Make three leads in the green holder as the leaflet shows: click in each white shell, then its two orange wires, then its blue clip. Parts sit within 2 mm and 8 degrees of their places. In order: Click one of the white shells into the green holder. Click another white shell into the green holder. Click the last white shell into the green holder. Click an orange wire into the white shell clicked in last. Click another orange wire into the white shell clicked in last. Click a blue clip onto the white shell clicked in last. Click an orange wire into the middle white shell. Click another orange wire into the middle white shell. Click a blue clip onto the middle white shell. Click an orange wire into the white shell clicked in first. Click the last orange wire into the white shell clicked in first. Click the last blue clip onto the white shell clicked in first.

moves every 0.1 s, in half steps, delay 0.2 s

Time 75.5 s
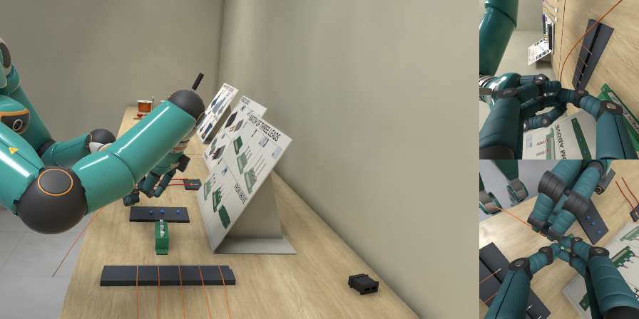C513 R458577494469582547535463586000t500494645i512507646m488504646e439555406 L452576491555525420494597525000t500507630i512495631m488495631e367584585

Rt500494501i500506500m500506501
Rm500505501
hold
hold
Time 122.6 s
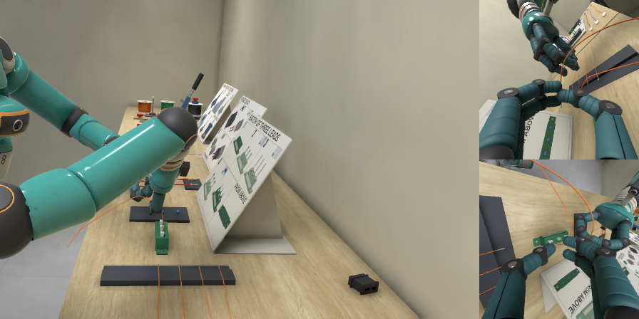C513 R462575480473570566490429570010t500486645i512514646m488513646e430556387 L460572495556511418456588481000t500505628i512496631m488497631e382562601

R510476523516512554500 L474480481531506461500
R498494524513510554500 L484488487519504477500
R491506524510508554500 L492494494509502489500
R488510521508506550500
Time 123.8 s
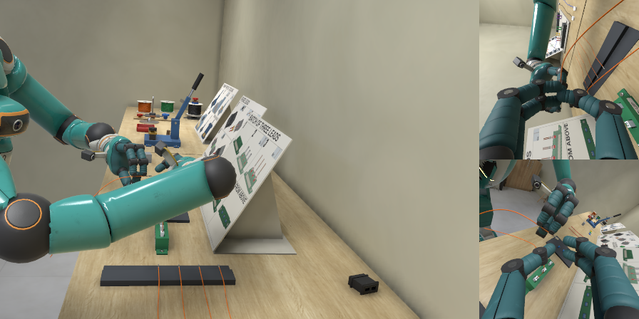C513 R462568490447526580554437556010t500486645i512514646m488513646e432564401 L453567490557515419492599513000t500505628i512496631m488497631e379567599

R497502503497494503500
R494504508495490506500
R491506511495488506500
R490506512495490506500
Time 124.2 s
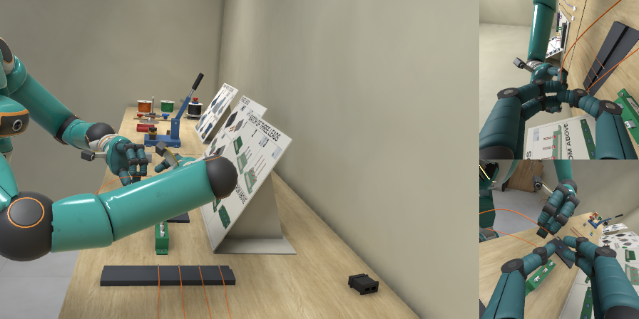C513 R461568490444527579553439559010t500486645i512514646m488513646e433564401 L453567490557515419492599513000t500505628i512496631m488497631e379567599

R490504512
R491504511499498502500
R494504508
R497502507
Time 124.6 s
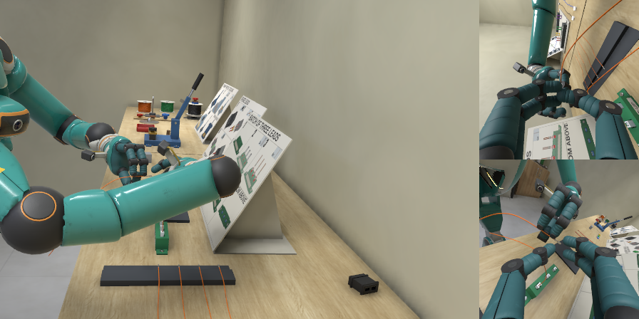C513 R459569492439527575552442563010t500486645i512514646m488513646e435563405 L453567490557515419492599513000t500505628i512496631m488497631e379567599

R497502503
hold
R500500500
hold
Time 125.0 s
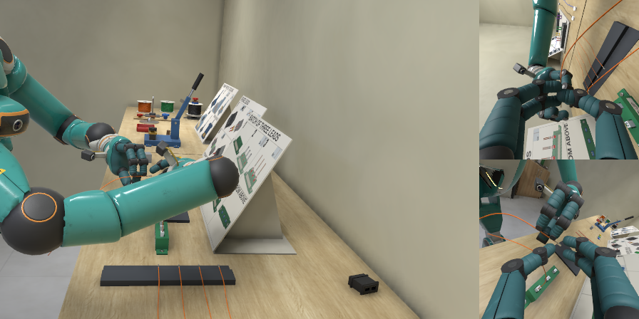C513 R458570493439527574552443563010t500486645i512514646m488513646e434563406 L453567490557515419492599513000t500505628i512496631m488497631e379567599

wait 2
Rt500503500i500497500m500497500
Rt500504500i500496500m500496500
Ri500496500
Rt500504500i500496500m500496500
Rt500504500i500496500m500496500
Rt500504500i500496500m500496500
Rt500504500i500495500m500496500
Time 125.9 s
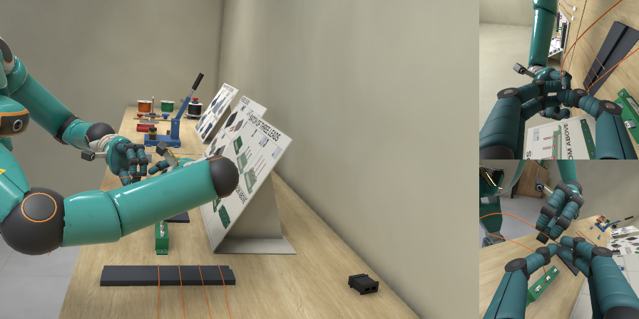C513 R458570494439527574552442563001t500491645i512509646m488509646e434563406 L453567490557515419492599513000t500505628i512496631m488497631e379567599

Rt500501499i500498499m500499499
Rt500504498i500497498m500497499
Rt500507496i500495497m500496497
Rm500496498
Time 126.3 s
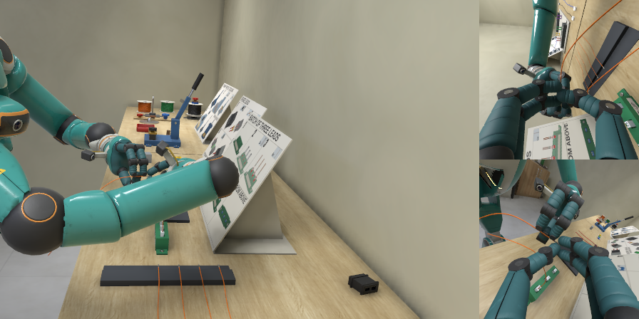C513 R458570494439527574552442563000t500493645i512507647m488505646e434563406 L453567490557515419492599513000t500505628i512496631m488497631e379567599

Ri500495498m500496498
Rt500505498
hold
Ri500495498
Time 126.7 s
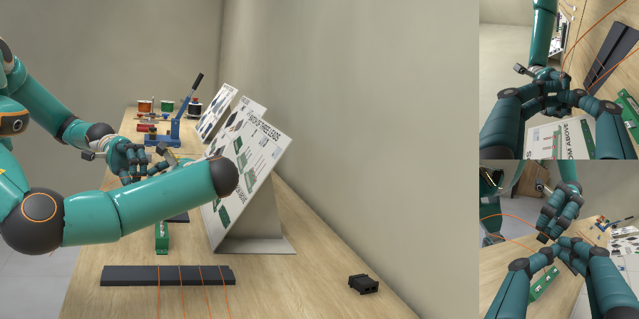C513 R458570494439527574552442563000t500495644i512506646m488504645e434563406 L453567490557515419492599513000t500505628i512496631m488497631e379567599

Lt500503500i500497499m500497499
Lt500510502i500490500m500489500
Lt500514503i500487500m500486500
Lt500511501i500489500m500488500
hold
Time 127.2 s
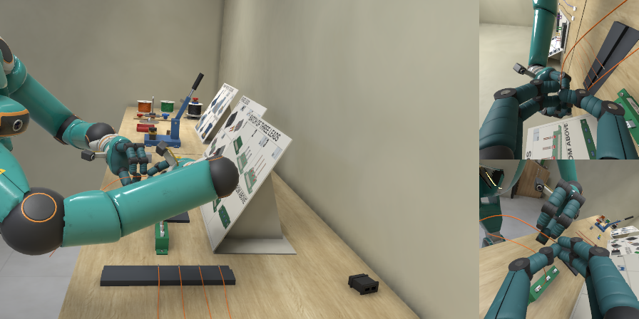C513 R458570494439527574552442563000t500495644i512506646m488504645e434563406 L453567490557515419492599513000t500508629i512493630m488494631e379567599

Li500497500
Lm500498500
Lm500499500
hold
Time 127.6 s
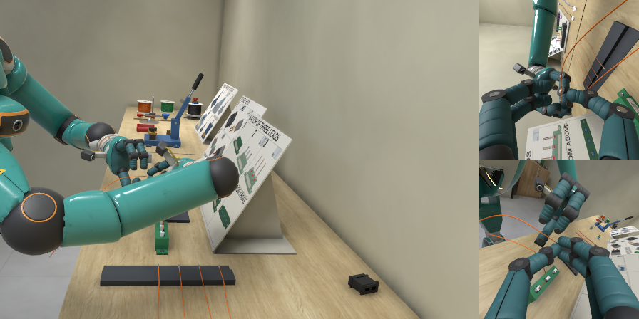C513 R458570494439527574552442563000t500495644i512506646m488504645e434563406 L453567490557515419492599513019t500519630i512483630m488483631e379567599

R500500500497500497500 L499500502
R500498500491502492500 L495500506
R499496502481502485500 L490496512
R497494500472504477500 L487492516503502503500
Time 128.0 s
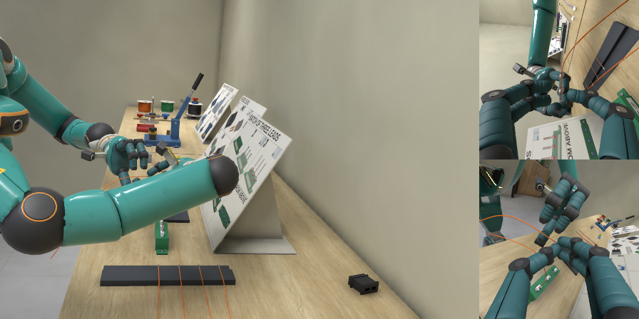C513 R458570494439528574551443564000t500495644i512506646m488504645e434563406 L453567490557515419492599513020t500519630i512482630m488482631e379567599

R497490500466504472500 L489488514509502505500
R497490503464504471500 L490484510512502507500
R497492503463504470500 L491484508511502509500
R496492502463506470500 L495490503506502505500
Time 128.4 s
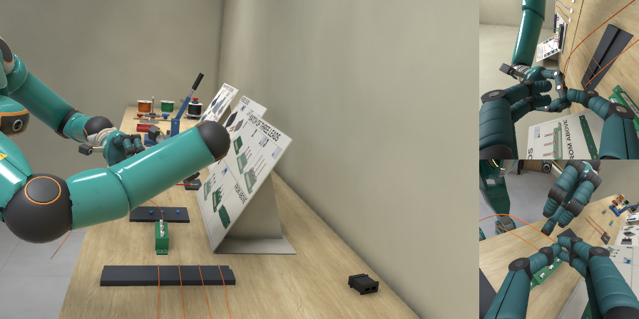C513 R458569494448554566543449575000t500495644i512506646m488504645e437557402 L450565493556520420490598517020t500519630i512482630m488482631e378563603

R496492502467506471500
R497494503474504479500
R497496503484502487500
R499498502492500494500
